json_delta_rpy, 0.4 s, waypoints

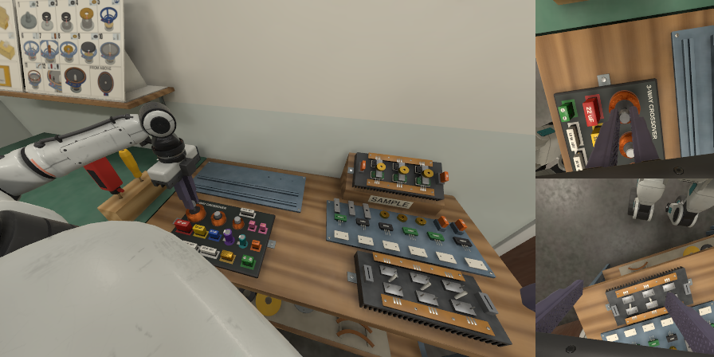R 391 -202 235, 0 0 -100, 0 100 0, 128. L 261 477 66, 1 0 -100, 90 44 1, 17. Base. Head 41 40. Camera 133 56 472, 58 50 -64, 66 -75 0

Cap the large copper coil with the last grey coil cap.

{"right": {"position": {"x": 0.5, "y": 0.1, "z": -0.2}}, "left": {"position": {"x": -0.8, "y": 0.0, "z": -7.3}, "rotation": {"roll": -0.1, "pitch": 0.2, "yaw": 0.0}, "grip": 0.00}, "base": {"forward": 0.1, "left": 0.0, "turn_left": 0.0}}
